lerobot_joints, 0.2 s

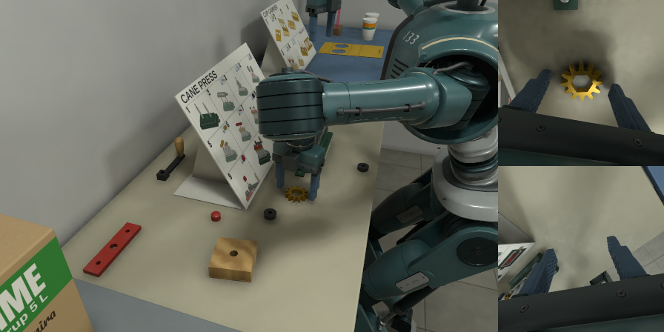R joints 114 73 -89 113 -74 109 -107, 371 -341 253, 1 0 -100, -51 -86 -1, 68. L joints 104 47 -124 133 80 -66 -20, 311 174 22, -1 0 -100, -97 26 0, 78. Torso joints 339. Base. Camera 157 903 570, 30 -78 -55, -94 -34 -2
{"right_j1.pos": 114.0, "right_j2.pos": 73.1, "right_j3.pos": -89.1, "right_j4.pos": 113.2, "right_j5.pos": -73.7, "right_j6.pos": 108.5, "right_j7.pos": -106.7, "right_grip.pos": 62, "left_j1.pos": 103.7, "left_j2.pos": 47.0, "left_j3.pos": -124.3, "left_j4.pos": 132.9, "left_j5.pos": 80.4, "left_j6.pos": -66.0, "left_j7.pos": -19.8, "left_grip.pos": 71, "t1.pos": 338.6, "forward.pos": 0.0, "left.pos": 0.0, "turn_left.pos": 0.0}

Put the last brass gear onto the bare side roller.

{"right_j1.pos": 114.0, "right_j2.pos": 73.1, "right_j3.pos": -89.1, "right_j4.pos": 113.2, "right_j5.pos": -73.7, "right_j6.pos": 108.5, "right_j7.pos": -106.7, "right_grip.pos": 62, "left_j1.pos": 102.7, "left_j2.pos": 46.8, "left_j3.pos": -124.8, "left_j4.pos": 132.7, "left_j5.pos": 79.0, "left_j6.pos": -65.5, "left_j7.pos": -19.3, "left_grip.pos": 71, "t1.pos": 338.7, "forward.pos": -0.2, "left.pos": 0.1, "turn_left.pos": 0.0}
